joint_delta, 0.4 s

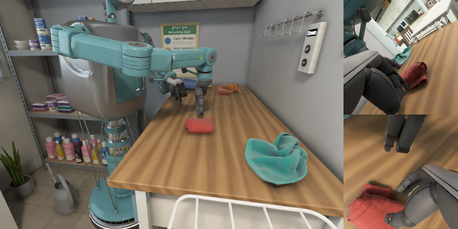R joints 86 4 -83 68 81 -86 -48, 507 -11 908, 19 -47 -86, -31 80 -51, 51, tips 15 14 125, 21 80 126, 4 80 125. L joints 21 24 -48 138 1 -72 29, 403 19 925, 34 -22 -91, -77 49 -41, 0, tips 21 -44 80, 17 -47 124, 6 -43 75. Torso joints 294. Base. Camera 707 -697 1163, -41 84 -36, 90 43 -2

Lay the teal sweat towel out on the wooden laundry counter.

R488560567503581548481501t500500500i500500500m500501499 L500500500500500499500500t500500500i499499500m500500500 B500500500
